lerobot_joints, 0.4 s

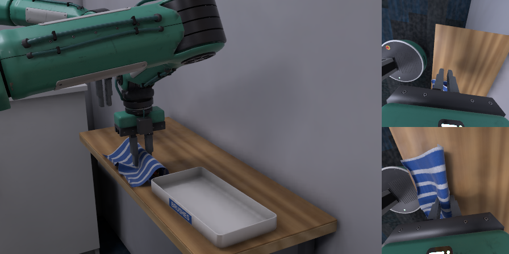R joints 98 17 -115 96 -85 67 1, 562 -21 19, 0 0 -100, 97 -25 0, 23. L joints 98 41 -100 102 95 -84 -44, 587 188 115, -1 0 -100, 97 -24 0, 10. Torso joints 547. Base. Camera -39 -978 477, 59 74 -32, 78 -63 -3
{"right_j1.pos": 98.0, "right_j2.pos": 16.7, "right_j3.pos": -114.8, "right_j4.pos": 95.7, "right_j5.pos": -84.6, "right_j6.pos": 67.0, "right_j7.pos": 0.7, "right_grip.pos": 20, "left_j1.pos": 97.7, "left_j2.pos": 40.9, "left_j3.pos": -100.3, "left_j4.pos": 101.8, "left_j5.pos": 94.8, "left_j6.pos": -83.5, "left_j7.pos": -43.7, "left_grip.pos": 9, "t1.pos": 546.5, "forward.pos": 0.0, "left.pos": 0.0, "turn_left.pos": 0.0}

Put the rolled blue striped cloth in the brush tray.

{"right_j1.pos": 100.8, "right_j2.pos": 17.1, "right_j3.pos": -114.2, "right_j4.pos": 96.8, "right_j5.pos": -82.3, "right_j6.pos": 68.3, "right_j7.pos": 0.5, "right_grip.pos": 12, "left_j1.pos": 97.8, "left_j2.pos": 40.9, "left_j3.pos": -100.3, "left_j4.pos": 101.8, "left_j5.pos": 94.8, "left_j6.pos": -83.6, "left_j7.pos": -43.7, "left_grip.pos": 9, "t1.pos": 546.4, "forward.pos": 0.0, "left.pos": 0.0, "turn_left.pos": 0.0}
